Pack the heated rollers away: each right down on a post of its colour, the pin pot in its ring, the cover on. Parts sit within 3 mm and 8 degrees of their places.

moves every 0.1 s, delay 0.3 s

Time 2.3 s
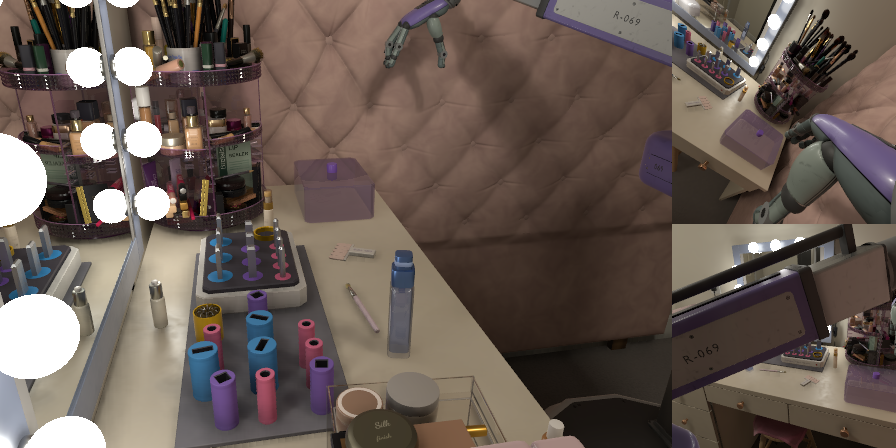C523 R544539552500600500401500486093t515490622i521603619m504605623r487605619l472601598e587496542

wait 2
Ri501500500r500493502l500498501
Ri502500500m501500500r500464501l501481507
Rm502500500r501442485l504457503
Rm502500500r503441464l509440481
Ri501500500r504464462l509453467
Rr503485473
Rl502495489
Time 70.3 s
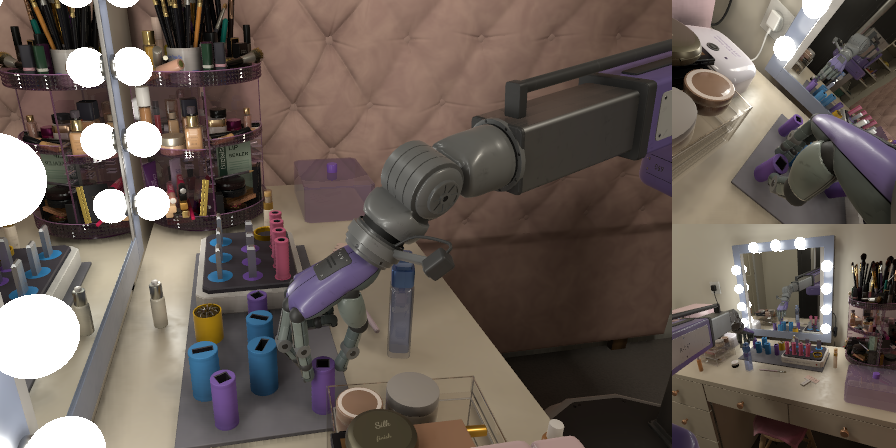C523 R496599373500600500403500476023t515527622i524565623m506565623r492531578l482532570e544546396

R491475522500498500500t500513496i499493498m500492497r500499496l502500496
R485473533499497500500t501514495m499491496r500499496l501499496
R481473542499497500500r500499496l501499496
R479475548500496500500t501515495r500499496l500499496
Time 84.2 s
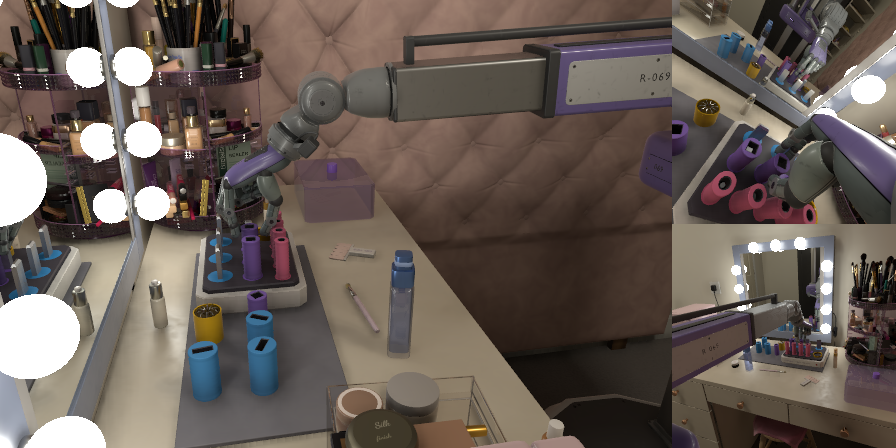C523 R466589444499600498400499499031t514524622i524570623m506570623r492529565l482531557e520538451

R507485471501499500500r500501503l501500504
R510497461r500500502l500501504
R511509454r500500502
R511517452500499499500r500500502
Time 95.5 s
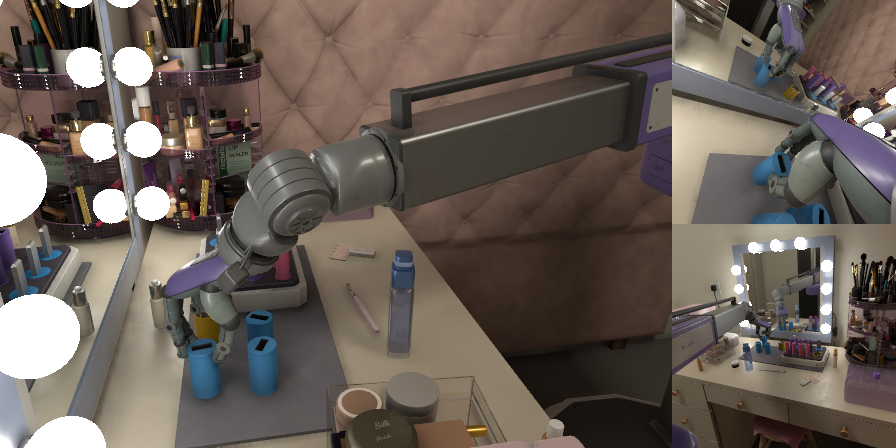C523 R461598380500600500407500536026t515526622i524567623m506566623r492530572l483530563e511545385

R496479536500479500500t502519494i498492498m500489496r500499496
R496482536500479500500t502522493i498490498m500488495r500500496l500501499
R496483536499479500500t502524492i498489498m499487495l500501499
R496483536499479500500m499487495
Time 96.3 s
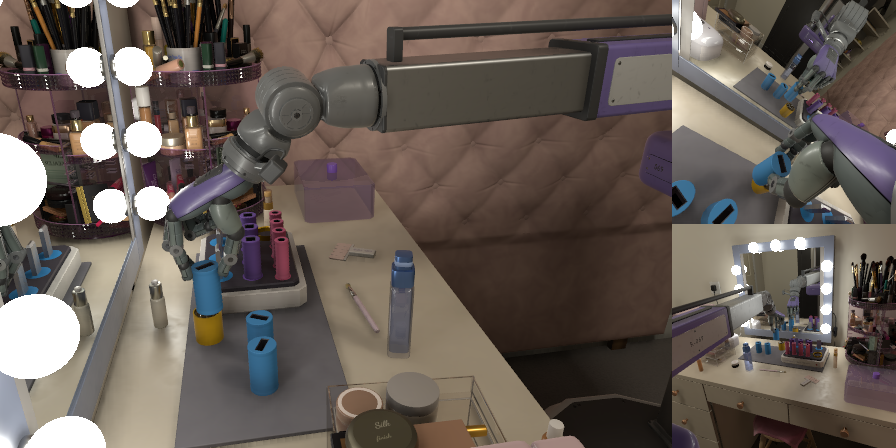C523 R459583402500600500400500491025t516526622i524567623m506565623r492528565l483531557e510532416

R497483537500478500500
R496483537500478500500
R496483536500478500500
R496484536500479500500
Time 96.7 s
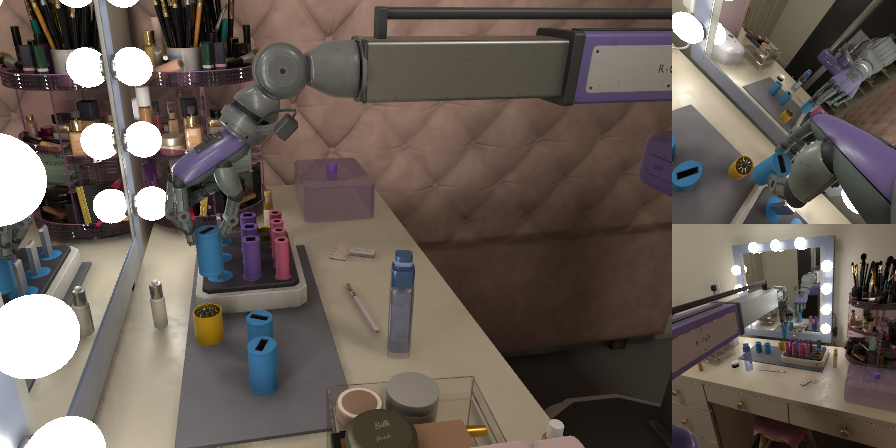C523 R457577416500600500407500464025t516526622i524567623m506565623r492529564l483531557e506526434

R497484536500479500500
R496485536500479500500
R496489535500480500500
R496497532500482500500
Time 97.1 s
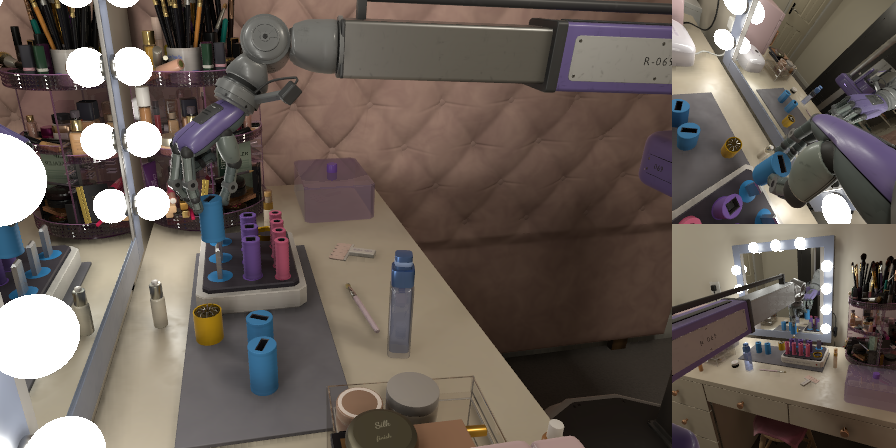C523 R455570431500600500423500436025t516526622i524567623m506565623r492529564l483531557e499520455

R498506526500484500500
R499514517500489500500
R500517510t500516495i499492498m500491497l501500500
R501512504500498499500
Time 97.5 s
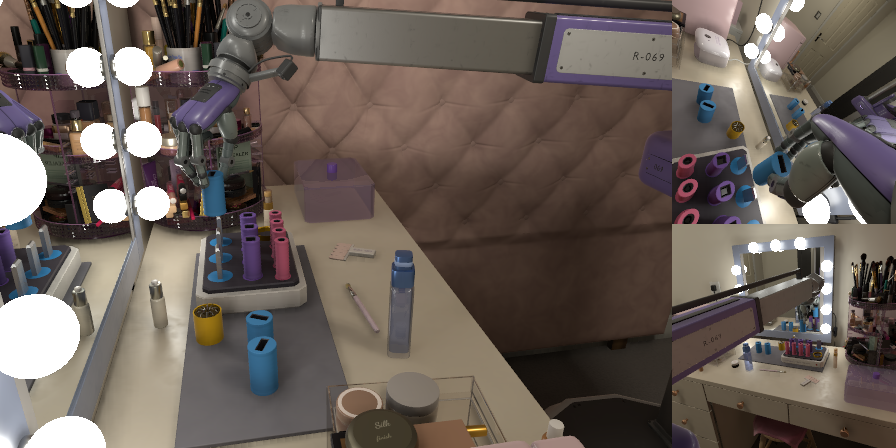C523 R454567443499600500440500420025t516526622i524567623m506565623r492529564l483531557e493518466

R501505501
hold
hold
hold
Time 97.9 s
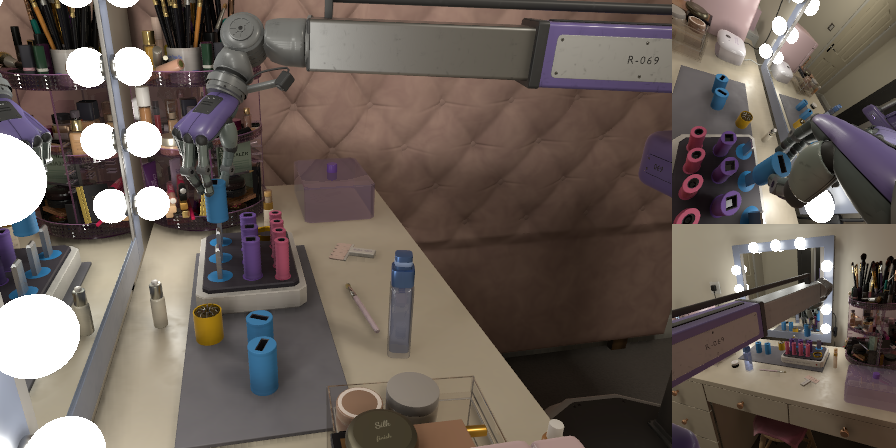C523 R453572447500600500449500414026t515526622i524567623m506566623r492529564l483531556e490523472

hold
hold
R501499500
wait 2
R500503501499500502500
R500508501499500503500
R501512501
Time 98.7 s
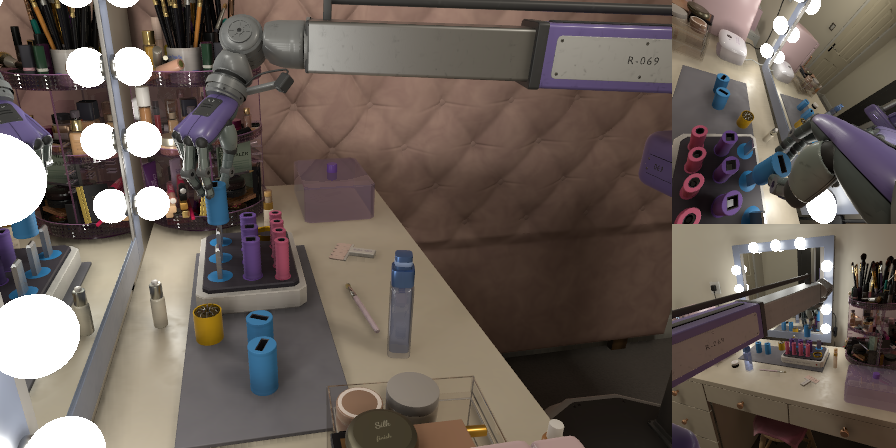C523 R453573447500600500449500414026t515526622i524567623m506566623r492529564l483531556e489523471

R501513501
R501519501
R501524501
R501525500
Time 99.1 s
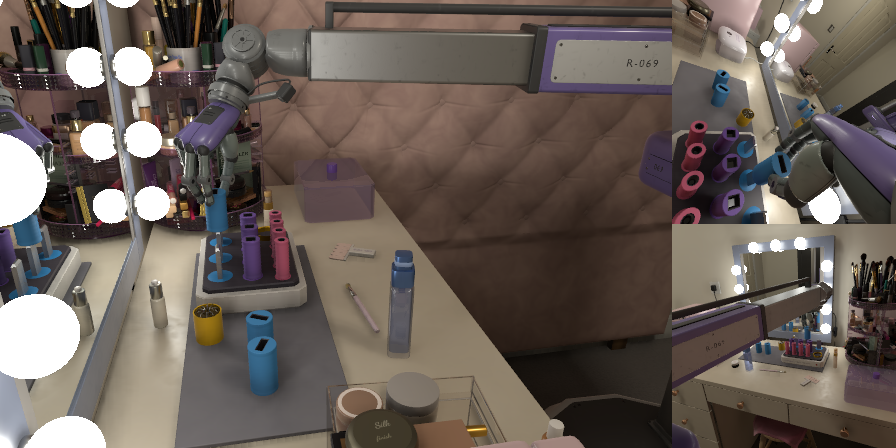C523 R453576447498600499449498414026t515526622i524567623m506566623r492529564l483531556e490526472

R500521500
R501514500
R501508501
R501502501
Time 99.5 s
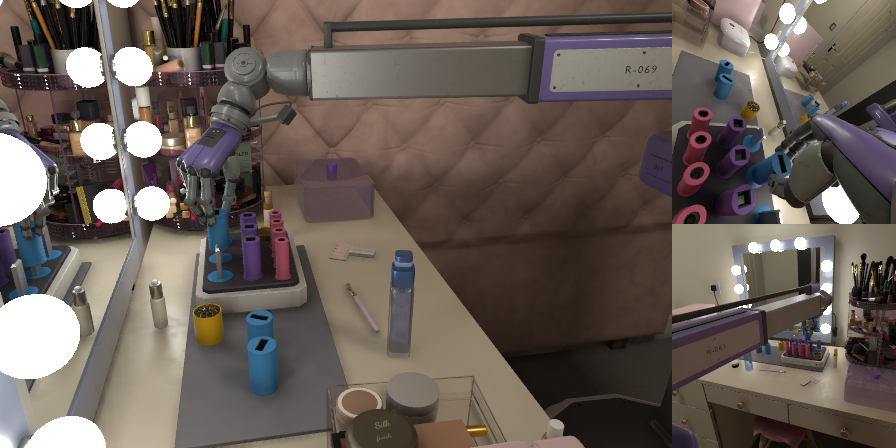C523 R453585447498600499449498414026t515526622i524568623m506566623r492529564l483531556e490534472

hold
hold
R501500501t501512497i499494499m500492497
Rt500504499i500498500m500497499r500500499
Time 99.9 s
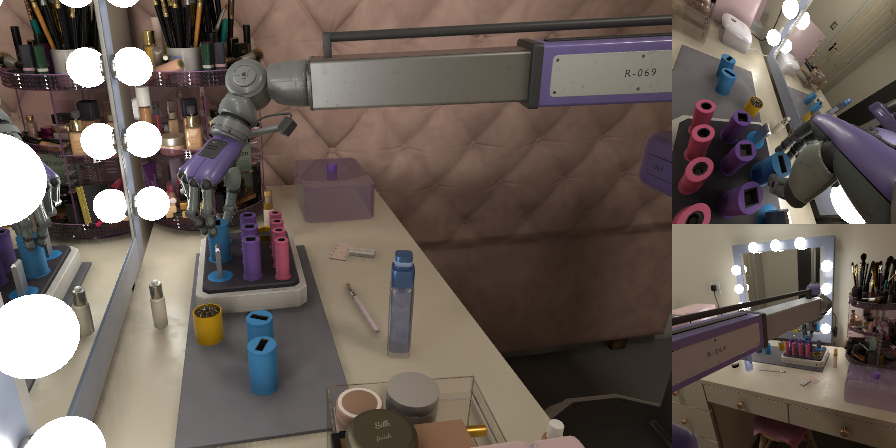C523 R453589447498600499449498414026t515526622i524568623m506566623r492529564l483531556e490538472

Rt500499500i500501500m500501500r501500500
Rr499500500
Rt500499500i500501500m500501500r499500500
Rt500499500
R501498500t500497500i500503500m500503500
R501495500t500494500i500507500m500508500r500500503l500499503
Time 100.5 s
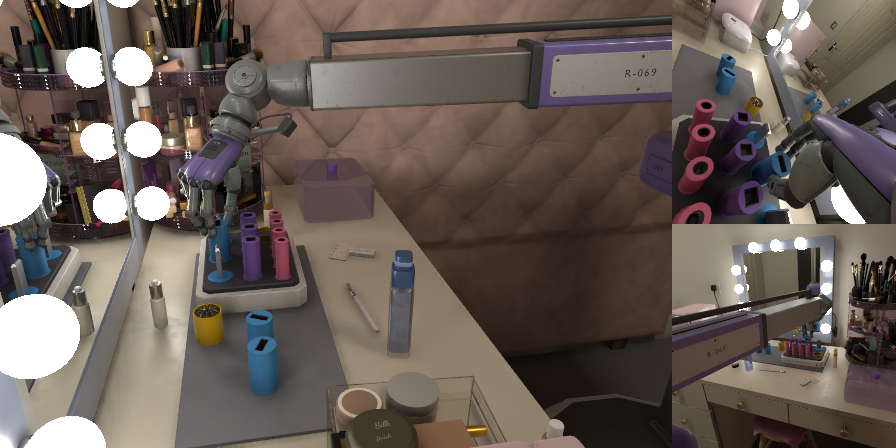C523 R453589447498600499449498414029t515524622i524570623m506568624r492529564l483531556e490538472

R502488498i500507500m500509499r500501506l499500509
R503480494m500506499l500500506
R509476482500502500500i499501500l500502509
R515478468500503500500r499501503
R521489455500504499500r499501503l500501506
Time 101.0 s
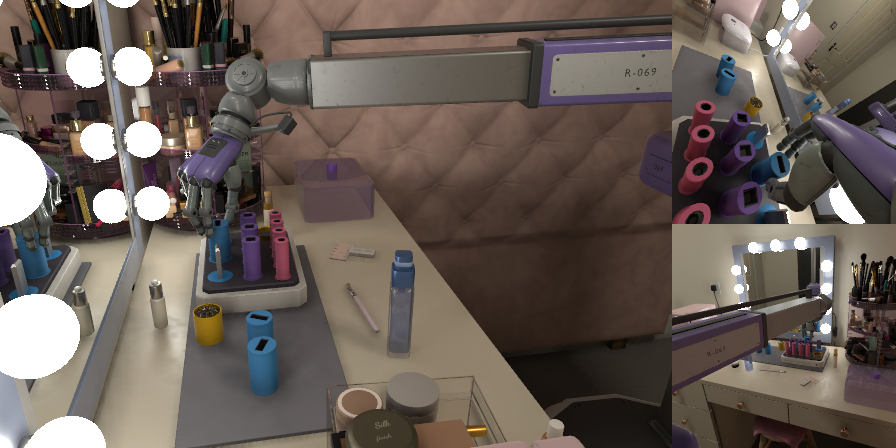C523 R453588447498600499449498414041t515519622i524576623m506575623r492529568l483530560e491537472

R524499449500504499500m500499500r499501503
R525508446500505499500r500501503
R525512447500505500500l500501502
R525514447500505500500r500500502
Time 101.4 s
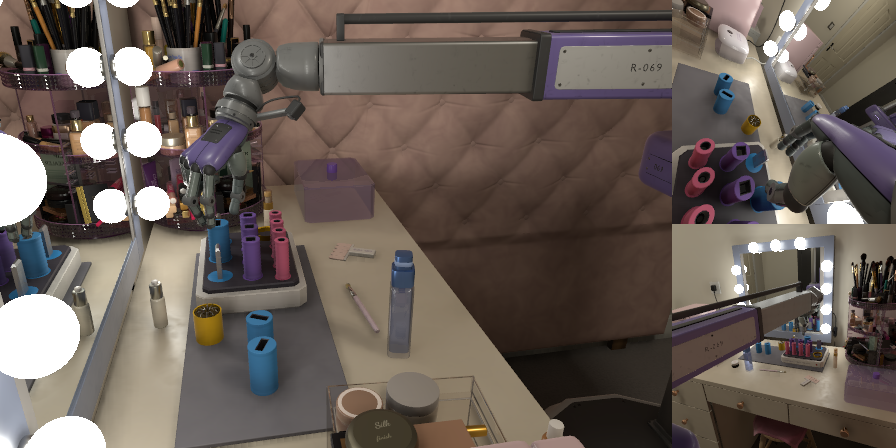C523 R458580436498600500446499416044t515518622i523577623m506577623r492531574l482532568e496530462

R525514447500505500500
R524515450499504499500
R521516456499504499500
R516516469
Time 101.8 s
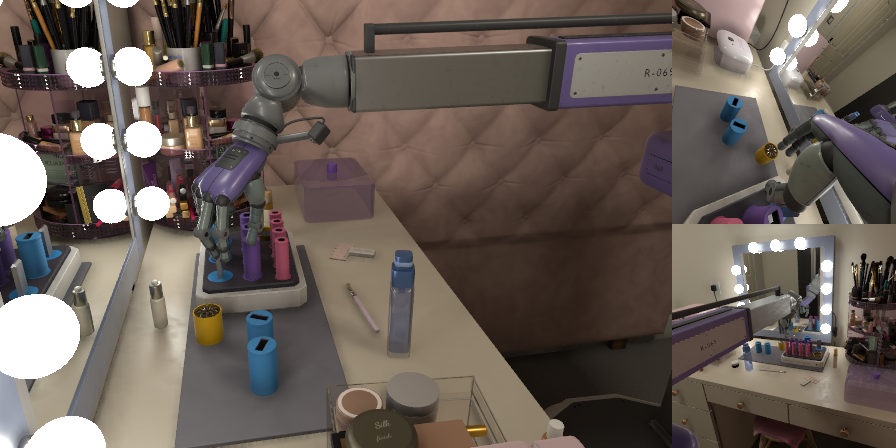C523 R467585416499600500441500420044t515518622i523577623m506577623r492532577l481532570e506534443

R511514480500502500500
R505508492
hold
hold
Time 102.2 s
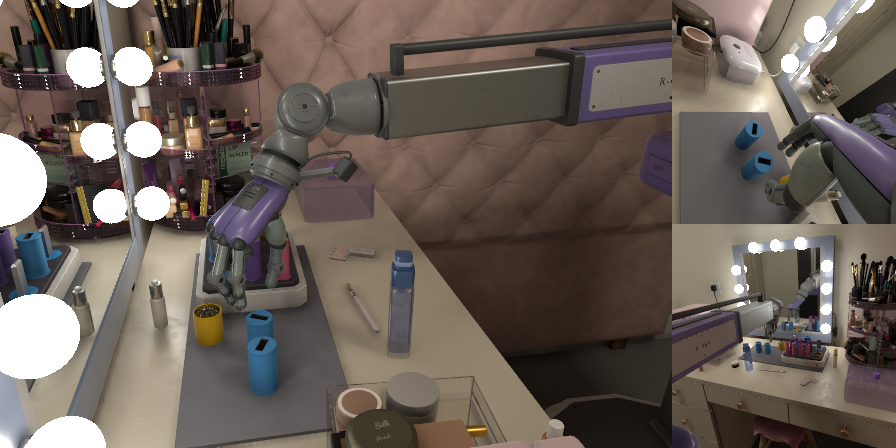C523 R475592397500600500436500423044t515518622i523577623m506576623r492531578l481532570e515540426

hold
hold
hold
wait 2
R501507502t500503500i500496500m500497500
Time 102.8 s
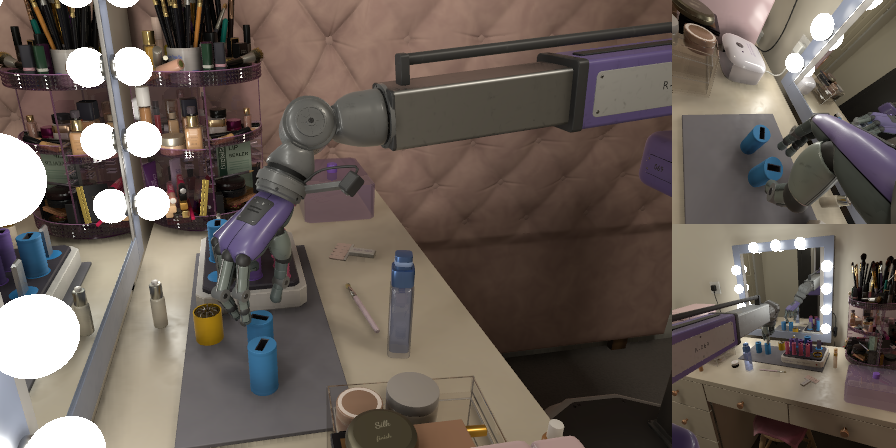C523 R476594396500600500436500423044t515518622i523577623m506576623r492531578l481532570e515541426

R501514502t500505500i500495500m500496500
R501515502i500495500m500496500
R501510501t500504500i500495500m500496500
R501505501t500504500i500495500m500496500
Rt500504500i500494500m500496500
Rt500504500i500497500m500496500
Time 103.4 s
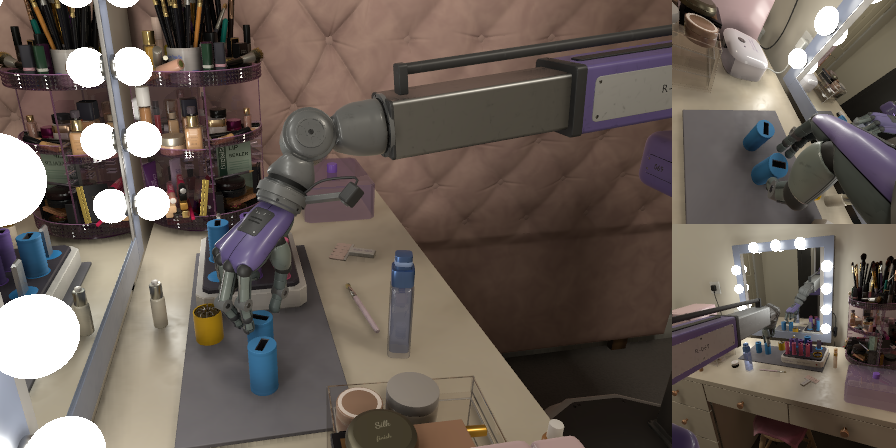C523 R476598396500600500436500423036t515522622i523572623m506573623r492531578l481532570e515545426

Rt500499500i500499500m500496500
Rt500501500i500498500m501500500
Rt501510498i499492499m500497499r500499498l501500499
Rt502520494i499488497m500493497r500499496l502499496
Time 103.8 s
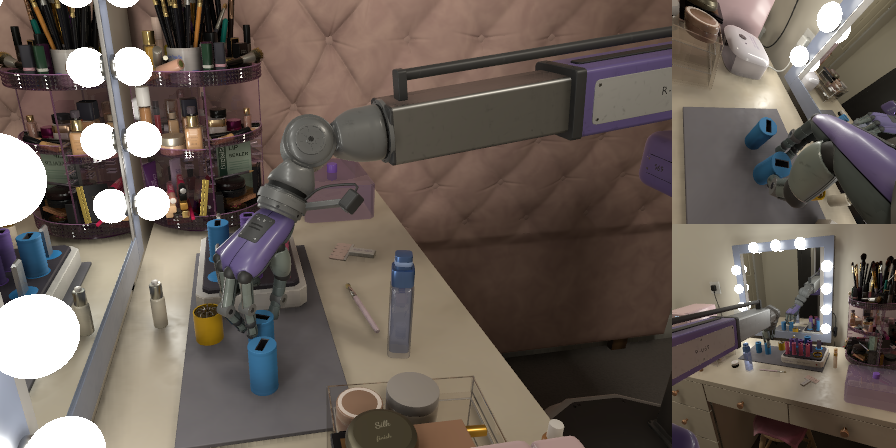C523 R476599396500600500436500423029t515525622i524569623m506568623r492531578l481532570e515546426

Rr500499496
R500497501t502519494i498487497m500491497r500499496l502499496
R500494501t502519494r500499496l502499496
R501487501r500499496l501499496
